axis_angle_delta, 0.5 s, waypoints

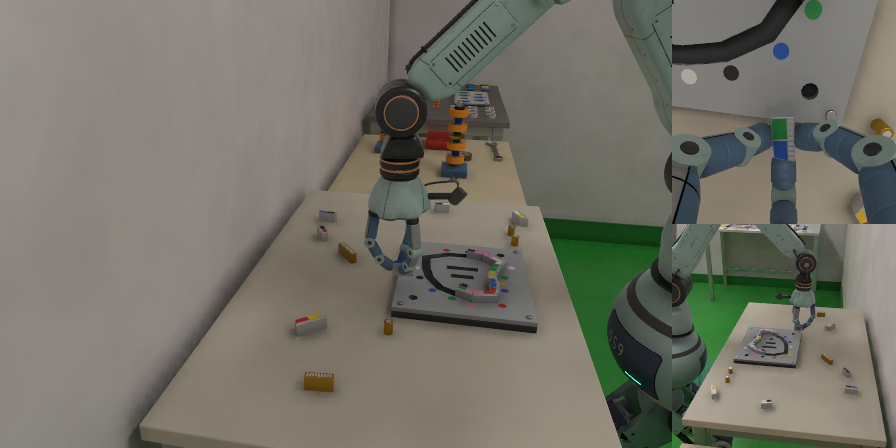R 430 -51 70, -3 0 -100, 60 80 -2, 13, tips 0 -16 146, 13 7 146, -12 6 145. Base. Camera 574 731 484, -5 -91 -40, -100 5 0

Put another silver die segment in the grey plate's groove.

position: -7.5 0.3 -0.8; rotation: 0.01 0.02 -1.00 39.4; gripper: 0.0; thumb: 0.0 0.8 -0.4; index: -1.1 -0.9 -0.7; middle: 1.0 -0.6 -0.5
base: 0.0 0.0 0.0
